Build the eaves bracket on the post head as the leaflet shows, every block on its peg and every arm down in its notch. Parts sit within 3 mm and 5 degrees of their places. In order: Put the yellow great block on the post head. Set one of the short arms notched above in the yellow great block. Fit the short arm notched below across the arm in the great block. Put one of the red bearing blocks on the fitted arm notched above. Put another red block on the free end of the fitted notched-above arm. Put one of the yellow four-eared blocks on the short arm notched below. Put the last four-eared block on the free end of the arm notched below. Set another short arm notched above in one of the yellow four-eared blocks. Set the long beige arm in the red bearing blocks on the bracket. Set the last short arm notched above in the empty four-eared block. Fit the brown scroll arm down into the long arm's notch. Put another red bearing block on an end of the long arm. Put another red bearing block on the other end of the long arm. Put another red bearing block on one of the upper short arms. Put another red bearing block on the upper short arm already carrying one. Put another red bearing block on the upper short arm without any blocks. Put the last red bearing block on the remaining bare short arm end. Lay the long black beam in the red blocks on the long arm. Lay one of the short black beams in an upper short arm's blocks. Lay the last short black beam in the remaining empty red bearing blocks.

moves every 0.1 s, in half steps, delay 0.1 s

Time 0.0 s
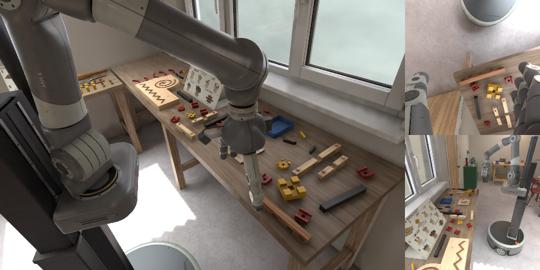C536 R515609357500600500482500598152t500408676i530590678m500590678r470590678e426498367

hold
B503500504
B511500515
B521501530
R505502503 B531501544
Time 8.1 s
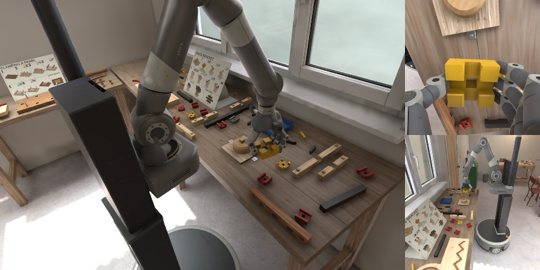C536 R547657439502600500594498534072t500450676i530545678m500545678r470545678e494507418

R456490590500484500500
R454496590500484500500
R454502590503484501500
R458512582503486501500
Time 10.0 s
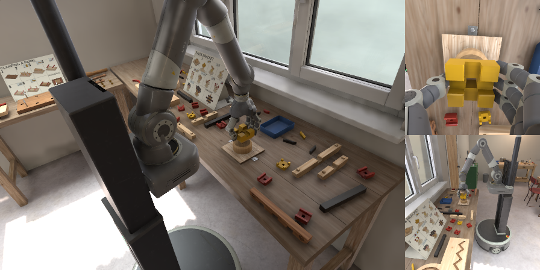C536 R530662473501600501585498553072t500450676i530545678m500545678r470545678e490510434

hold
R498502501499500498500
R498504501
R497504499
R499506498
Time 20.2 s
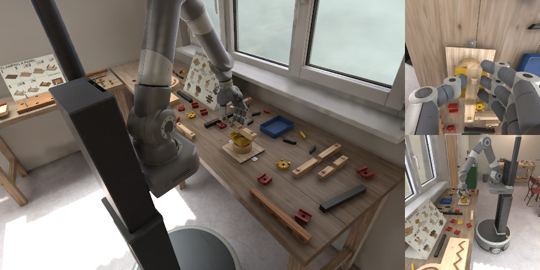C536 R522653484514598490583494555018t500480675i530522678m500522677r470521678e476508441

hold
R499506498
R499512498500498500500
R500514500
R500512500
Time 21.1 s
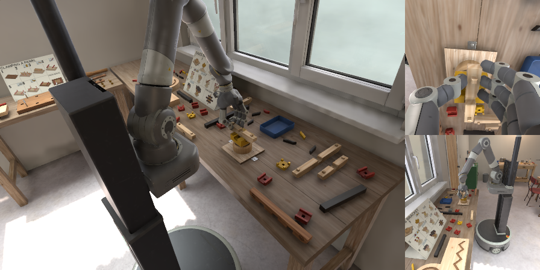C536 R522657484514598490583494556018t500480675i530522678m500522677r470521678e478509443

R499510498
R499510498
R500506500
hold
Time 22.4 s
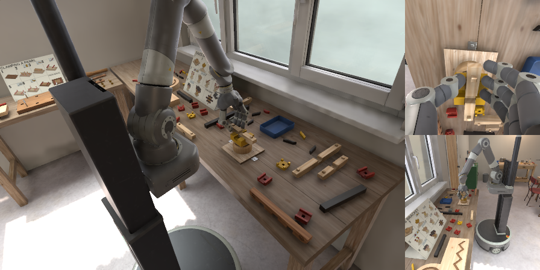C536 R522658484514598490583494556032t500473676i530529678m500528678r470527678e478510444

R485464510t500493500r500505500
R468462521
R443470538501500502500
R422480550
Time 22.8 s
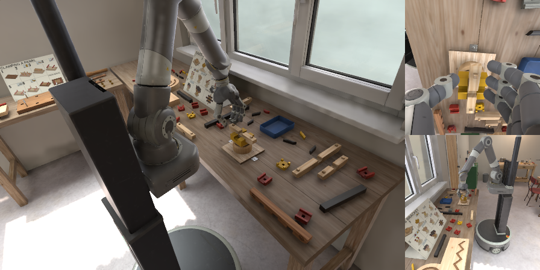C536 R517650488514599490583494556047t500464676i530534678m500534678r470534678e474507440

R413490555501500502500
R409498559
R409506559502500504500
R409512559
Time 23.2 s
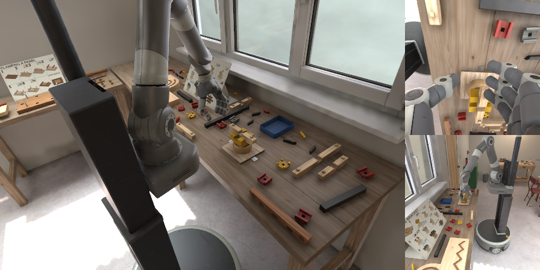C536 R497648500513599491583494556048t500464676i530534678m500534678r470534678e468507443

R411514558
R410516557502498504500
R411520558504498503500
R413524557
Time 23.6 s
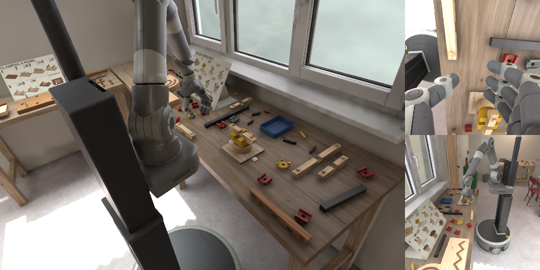C536 R477652513511599492582495557048t500464676i530534678m500534678r470534678e462510451

R413530555502500504500
R415534554
R422542550504498503500
R433546545
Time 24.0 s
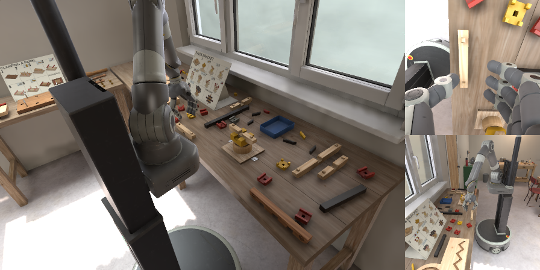C536 R458659525510599493582496557048t500464676i530534678m500534678r470534678e456517461

R456542529
R479534515
R494518505
hold
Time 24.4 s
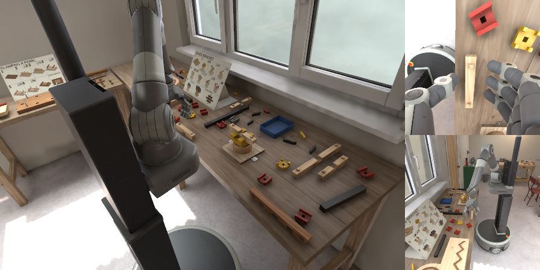C536 R450667531510599493582496557048t500464676i530534678m500534678r470534678e451524470

R499500498
hold
R502502499t500504500i500496500m500497500r500496500
R502520499t500505500m500496500
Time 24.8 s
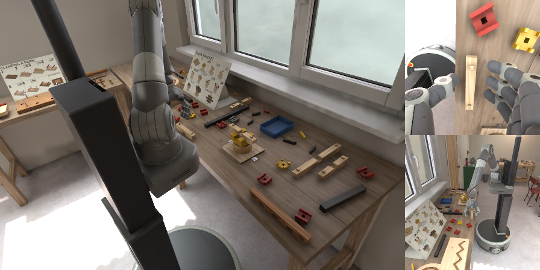C536 R450668531510599494582495557047t500464676i530534678m500534678r470534678e451525470

R499538498i500495500m500496500r500496500
R499542498501498502500t500505500i500496500m500496500r500496500e508522521
R500536500t500505500i500496500m500496500r500496500
R502526499t500505500i500496500m500496500r500496500
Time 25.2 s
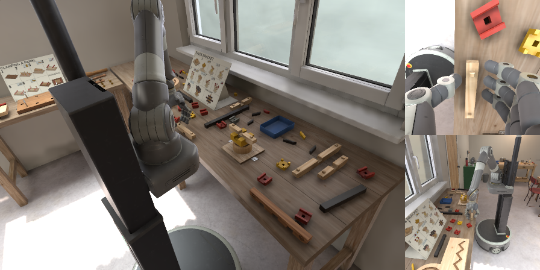C536 R450675531509599494582496558037t500469676i530529678m500530678r470529678e452528474

R500516500t500505500i500496500m500496500r500496500
R500508500t500505500i500496500m500496500r500496500
R502506499t500504500i500496500m500496500r500496500
Rt500504500i500496500m500496500r500496500
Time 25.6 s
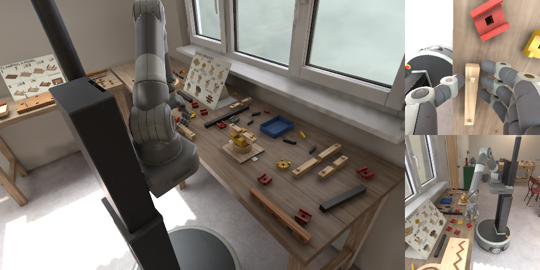C536 R450678531509599494582496558027t500475676i530524678m500525678r470524678e452531476

Rt500504500i500496500m500496500r500496500
Rt500499500i500499500m500496500r500496500
Rt500499500i500501500m500496500r500499500
Rt500505498i500498499m500499499r500499499
R499500498t500515495i500493498m500496498r500495498
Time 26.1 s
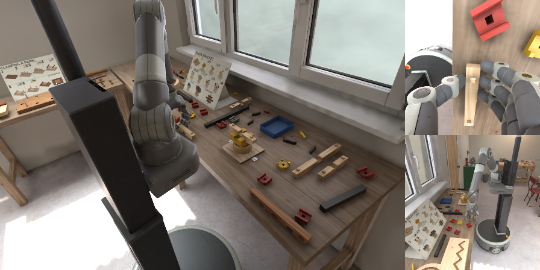C536 R450679531509599494582496558022t500476676i530522678m500521678r470521678e452531476

Rt500523491i500489497m500492497r500490497
Rt500522490i500488496m500489496r500489496
Rt500521491r500488496
Ri500487496
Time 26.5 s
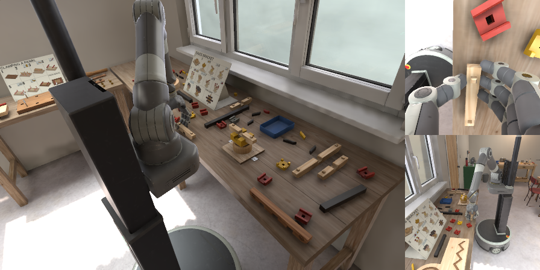C536 R450679531509599494582496558018t500480675i530521678m500521677r470521678e452531476

hold
R500498500
R500496500
R500490500
R500480500
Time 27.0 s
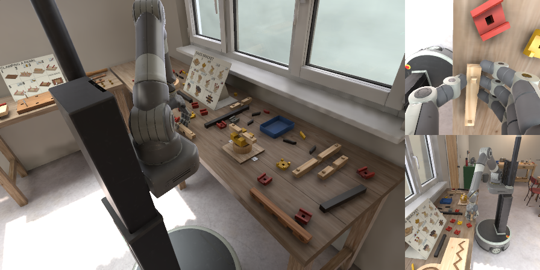C536 R450678531509599494582496558018t500480675i530521678m500521677r470521678e452531476

R502470499
R511452495499506498500
R522438487499512498500
R546434475500522500500
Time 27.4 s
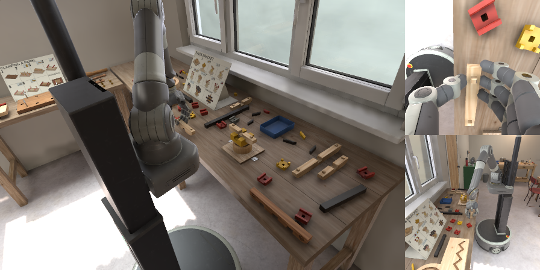C536 R451670530509599494583495555018t500480675i530521678m500521677r470521678e452527472

R567436464500532500500
R579444458500538500500
R582452454498542501500
R587460454497544499500
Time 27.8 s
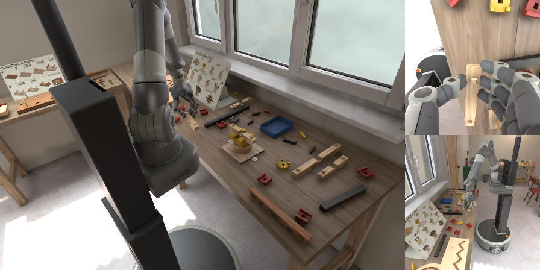C536 R466657522508599493594495533018t500480675i530521678m500521677r470521678e457517461

R588464453497544499500
R590468452500546500500
R591472450500546500500
R591476450499546498500
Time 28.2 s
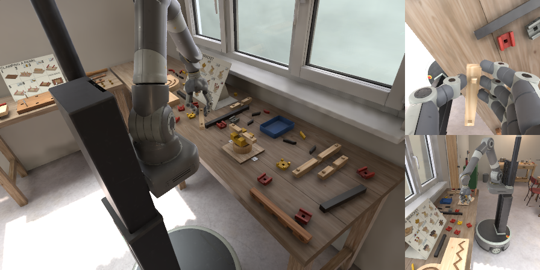C536 R485649511504599491600496499018t500480675i530521678m500521677r470521678e463511452

R591478450497546499500
R591482450497546499500
R594484451499546498500
R596486450499546498500
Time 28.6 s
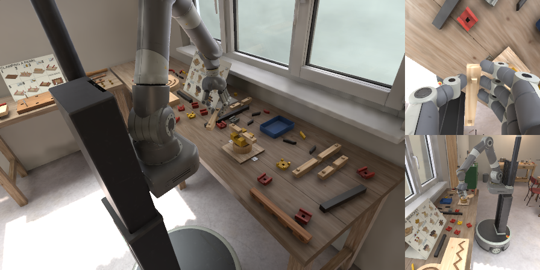C536 R506645500501599489593495464018t500480675i530521678m500521677r470521678e468508446

R595490448499546498500
R593496449499546498500
R591502450500546500500
R588510453499544498500
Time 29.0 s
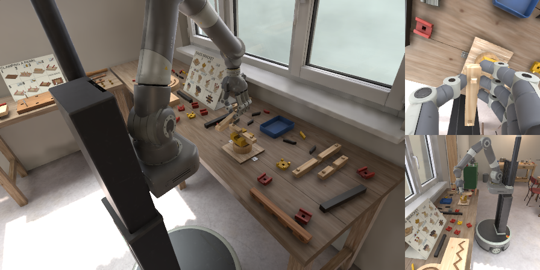C536 R526643489498599489575495434018t500480675i530521678m500521677r470521678e474509444

R579518456499538498500
R553524471499526498500
R528526484499514498500t500519492i500487495
R511516495
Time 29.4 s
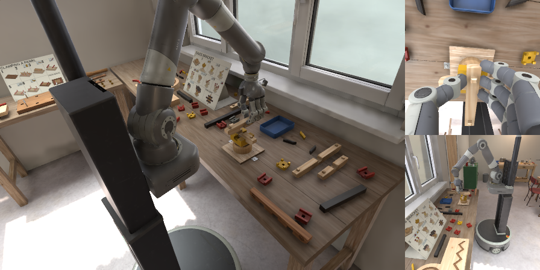C536 R540648481495599490556494417018t500480675i530521678m500521677r470521678e483512446

hold
R499500498500500500500
hold
hold
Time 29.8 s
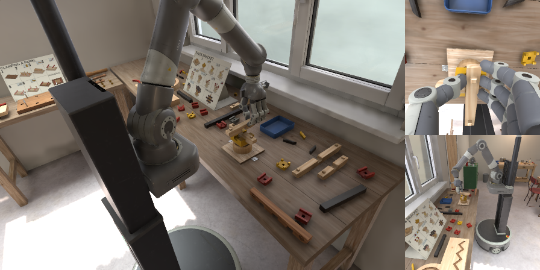C536 R541649480495599490555494416018t500479675i530521678m500521677r470521678e484513447

R500502500
R497504499499502503500
R497506499
R500506500
R499508498
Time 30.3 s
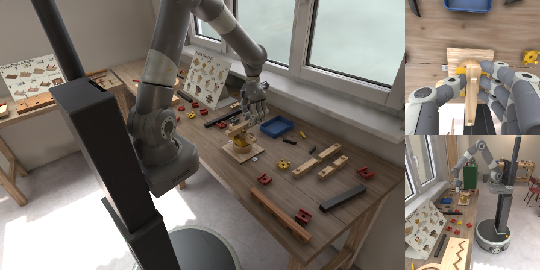C536 R541650480494599489554494416018t500479675i530521678m500521677r470521678e484514447

R500512500
R500514500
R500512500
R500512500
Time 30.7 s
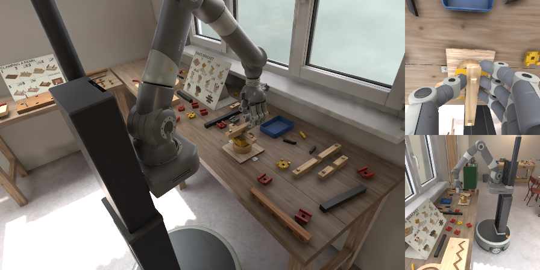C536 R541652480494599489554494416018t500479675i530521678m500521677r470521678e485515449

R500512500
R500512500
R500512500
R500514500
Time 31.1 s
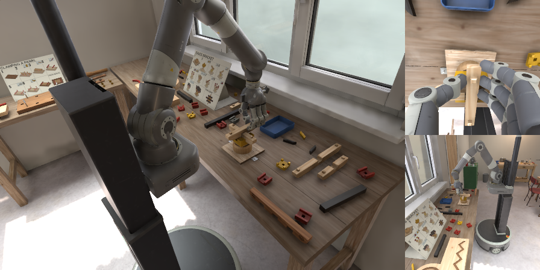C536 R541655480494599489554494416018t500479675i530521678m500521677r470521678e486516450

R500514500
R500514500
R500512500
hold
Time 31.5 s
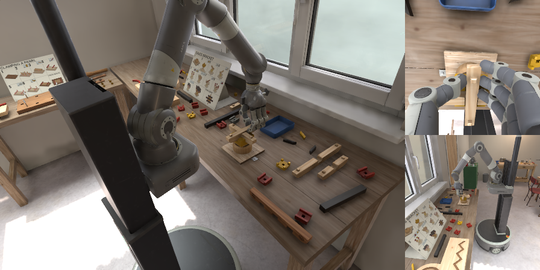C536 R541658480494599489554494416018t500479675i530521678m500521677r470521678e488518451

hold
hold
Rt500514495i500490497m500491498r500490497
Rt500505498i500497499m500497499r500497499
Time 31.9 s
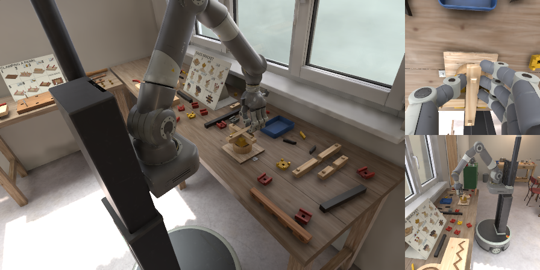C536 R541659480494599489554494416018t500479675i530521678m500521677r470521678e488518452

R500498500t500499500i500501500m500501500r500501500
Rt500498500i500502500m500502500r500502500
R500496500t500497500i500503500m500503500r500503500
R500492500t500496500i500504500m500504500r500504500
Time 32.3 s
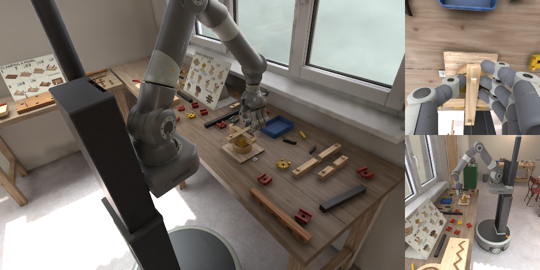C536 R541659480494599489554494416023t500477675i530523678m500523678r470523678e488518452

R499482498t500487500i500512500m500512500r500511500
R499474498i500510500m500510500
R500466500r500508500
R500462500
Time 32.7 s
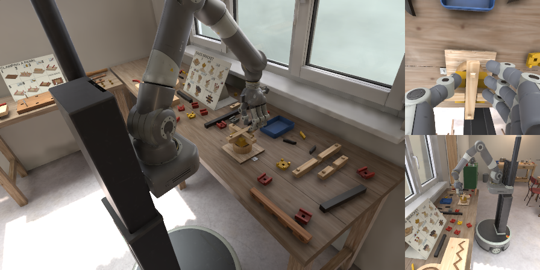C536 R541654480494599489554494416043t500466676i530533678m500533678r470532678e486516450

R500464500
R500468500
R500482500
R500494500
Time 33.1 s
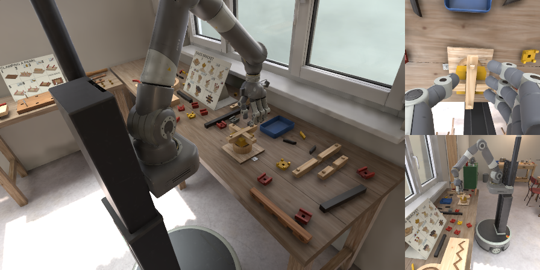C536 R541647480495599490554494416047t500464675i530534678m500534678r470534678e483513446

hold
R500500500
Rt500499501i500501500m500501501r500501500
Rt500491504i500514503m500509503r500514503
Rt500473506i500542502m500526505r500542502
Rt500457503i500565494m500538503r500564494
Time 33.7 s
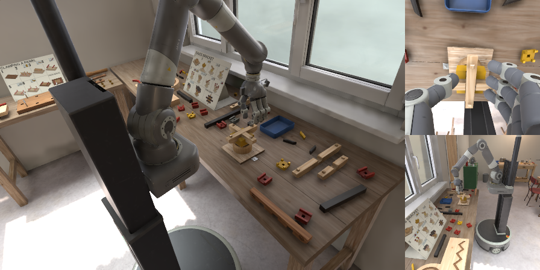C536 R541647480494599489554494416052t500462677i530537679m500536679r470537679e483513446

Rt500453497i500566483m500546497r500566483
Rt500468495i500550478m500533495r500550478
Rt500484496
Rt500490496i500514489r500513489
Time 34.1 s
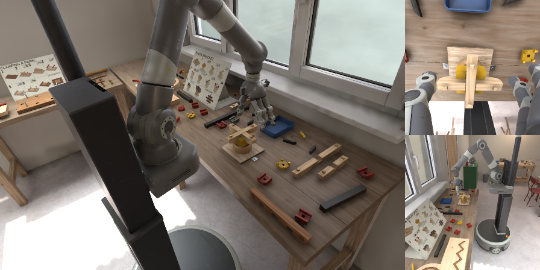C536 R541647480494599489554494416145t500416679i530611667m500584680r470611667e483513446

Rt500494498i500505495
R502498499t500501499m500496500
R510486493502502499500t500511500m500488500
R525476483
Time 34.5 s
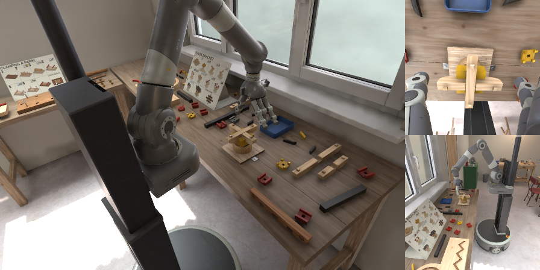C536 R541647480494599489554494416152t500408676i530621660m500589678r470620661e483513446

R550478466502504499500t500510499m500490499
R573486454503506496500t500508499m500490499
R588494444503506496500t500507500m500489500
R591500441503506496500t500506500m500488500
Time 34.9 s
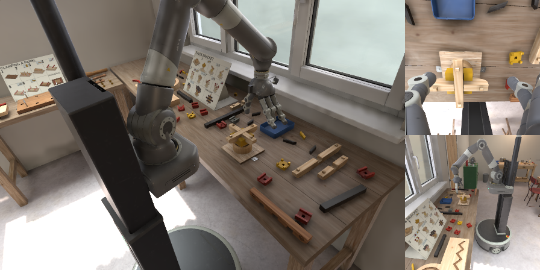C536 R551642474496600491551495414129t500422676i530619662m500574678r470619662e486512443

R593506440504508496500t500507499m500487500
R593510440504508496500t500507499m500488500e554522482
R591514441503506496500t500508499m500488500e556524483
R591516441502506495500t500508500m500488500
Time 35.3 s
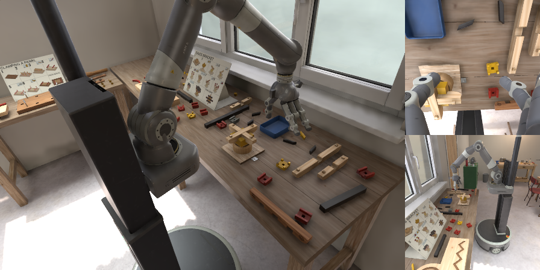C536 R572643461497600494547496412106t500430676i530619662m500559678r470619662e497516440

R591518441504506494500t500509500m500488500
R591518441504506494500t500510500m500495500
R591520441504508494500t500510500m500495500
R591522441504508494500t500510500
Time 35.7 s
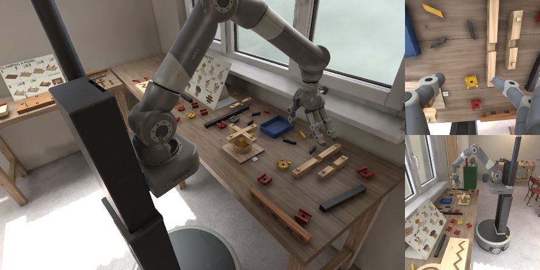C536 R592647448500600496542496410084t500439676i530619662m500546678r470619662e510524437

R589524442504506494500t500509500
R589526442504506494500t500500501
R589530442504506494500t500505500i500504497m500490499r500504497
R588532444504506494500t500503500i500505495m500499500r500505495
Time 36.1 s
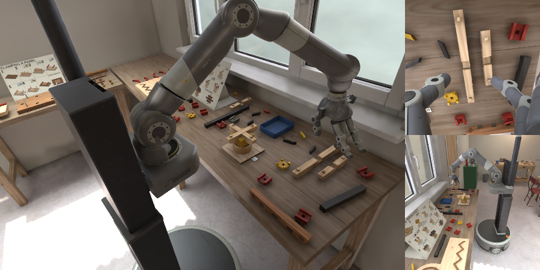C536 R612652435503600498538497407073t500448676i530619662m500544678r470619662e524535431

R588534444504508494500m500501500
R585538446504508494500t500505500i500503497r500503497
R579544449501506493500m500503500
R571546458501504493500
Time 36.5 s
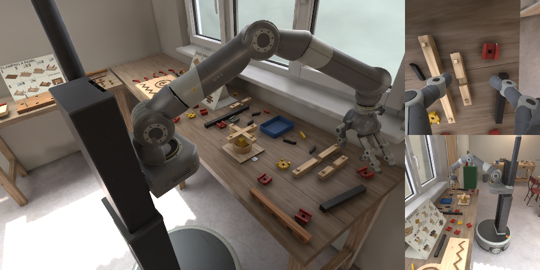C536 R633661421506600500532499405068t500452676i530624657m500542678r470624657e540555422

R548542471
R526534485503502496500
R510518497
R503506501
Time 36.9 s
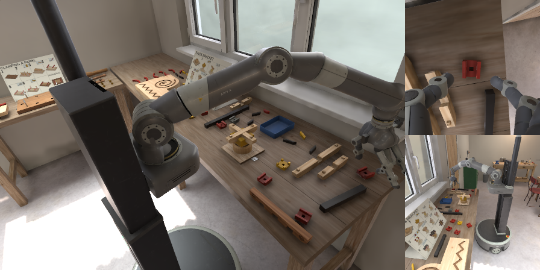C536 R642669415508600501530499405067t500454676i530625657m500543678r470625657e544566418

R501500502499500498500
hold
R501502502t500504500m500496500
R501520502500498500500t500505500m500495500
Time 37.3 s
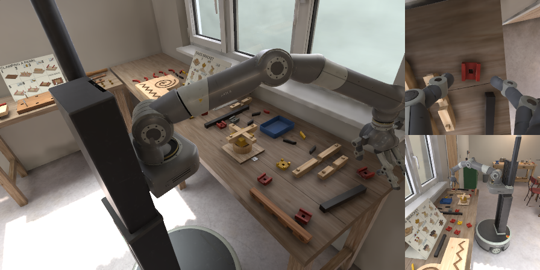C536 R642670415509600501530498405066t500454676i530625657m500543678r470625657e544566418

R501538502t500505500
R501544502500498500500t500505500m500495500
R501536502t500505500m500495500
R500526500t500505500m500495500
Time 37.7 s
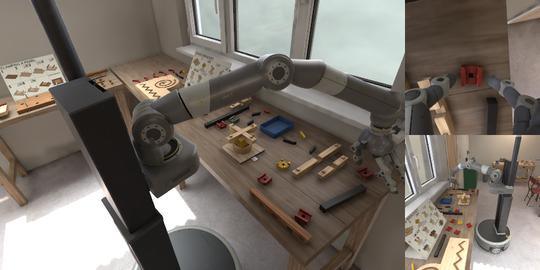C536 R643677415508600501531499405057t500459676i530625657m500539678r470625657e545570418

R500516500499500498500t500506499m500495500
R500508500t500506499m500495500
R500504500t500505500m500495500
Rt500505500m500496500
